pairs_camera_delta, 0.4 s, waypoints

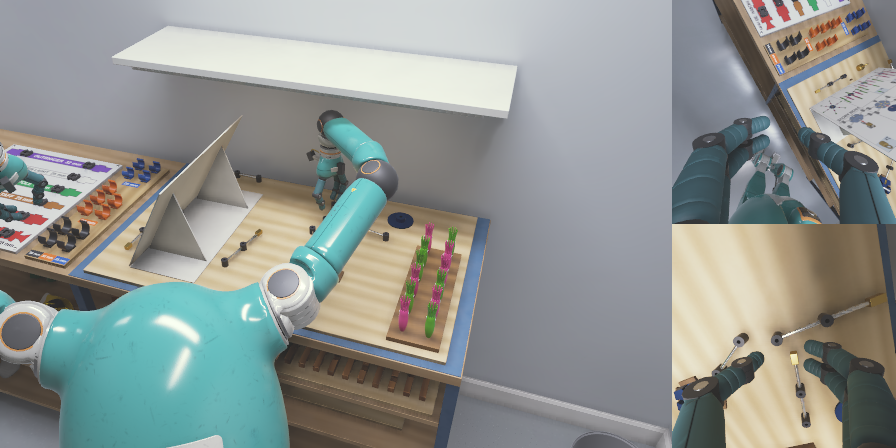R -19 -66 1558, -3 82 57, 63 -43 65, 43, tips 0 -31 146, 12 30 146, -12 29 147. L -636 -39 1124, -8 49 87, 75 -54 37, 30, tips 0 24 146, 12 -23 147, -12 -23 147. Base. Camera 975, 0 -80 -60

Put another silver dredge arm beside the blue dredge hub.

R: position x=+7 y=-21 z=+26 rotation rx=+0.8 ry=+29.8 rz=+20.5 grip=+1 thumb thumb_x=+0 thumb_y=-1 thumb_z=+0 index index_x=+0 index_y=+0 index_z=+1 middle middle_x=+0 middle_y=+0 middle_z=+0 | L: position x=+0 y=+0 z=+0 grip=+1 thumb thumb_x=+0 thumb_y=+0 thumb_z=+0 index index_x=+0 index_y=+0 index_z=+0 middle middle_x=+0 middle_y=+0 middle_z=+0 | base forward=+0 left=+0 turn_left=+0.0
